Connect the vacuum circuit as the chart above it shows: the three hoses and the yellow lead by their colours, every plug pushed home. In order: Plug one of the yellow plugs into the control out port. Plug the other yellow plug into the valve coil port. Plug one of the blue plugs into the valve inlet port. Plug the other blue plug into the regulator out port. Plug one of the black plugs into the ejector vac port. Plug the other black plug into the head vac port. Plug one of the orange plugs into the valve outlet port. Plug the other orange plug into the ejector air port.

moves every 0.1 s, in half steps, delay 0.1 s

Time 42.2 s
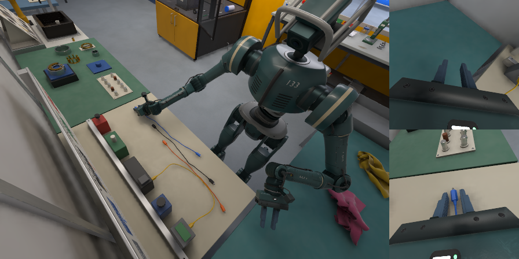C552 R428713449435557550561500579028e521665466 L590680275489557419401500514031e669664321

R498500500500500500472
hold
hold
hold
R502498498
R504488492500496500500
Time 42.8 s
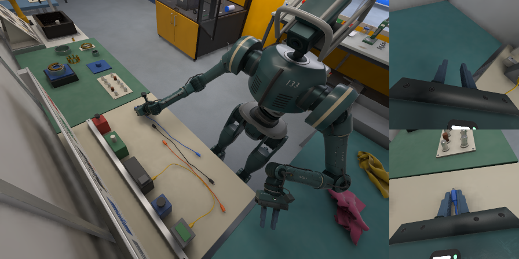C552 R427713449435557550561500579015e521665465 L589680275489557419401500514031e669664321

R508472484500492500500
R513448472500486500500
R519434458500482498500
R525436441500478500500e506500516
R530450429502474500500e510504508
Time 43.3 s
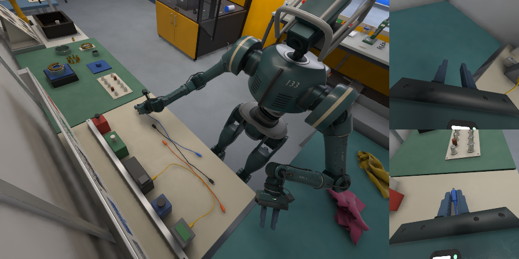C552 R430703442430557543552500585015e522665470 L589680275489557419401500514031e669664321

R536470417502470500500
R540488407500466500500
R544498403500466500500
R546500401500466500500
R546500401500466500500
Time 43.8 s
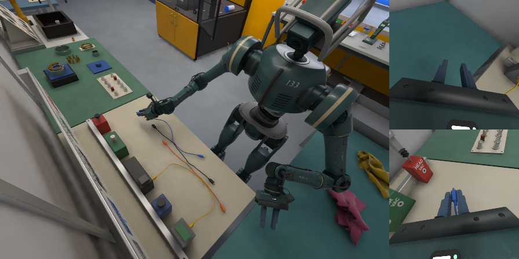C552 R441695419421557522526499596015e524666470 L589680275489557419401500514031e669664321

R544498401500466500500
R546498401500466500500
R548498401500464500500
R548500401500464498500e505510472
R548500401500466498500
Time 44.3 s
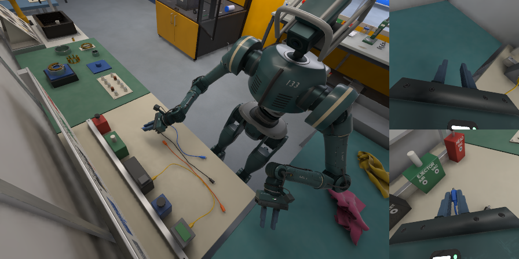C552 R453695392418557496494499600015e525668465 L589680275489557419401500514031e669664321

R548498401500466500500
R548498401500466500500
R550500401500466500500
R548500403500466500500
R540504407500466498500
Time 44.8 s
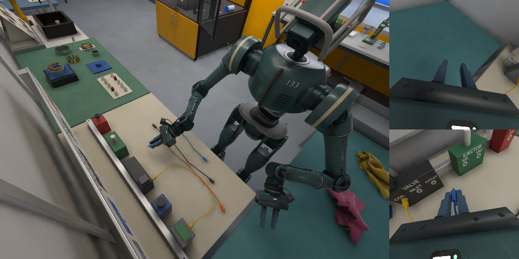C552 R467695365424558470463499593015e525670454 L589680275489557419401500514031e669664321

R526512415500466498500
R504524430500468500500
R485532446498472500500
R479530464498478500500
R482522480500486500500
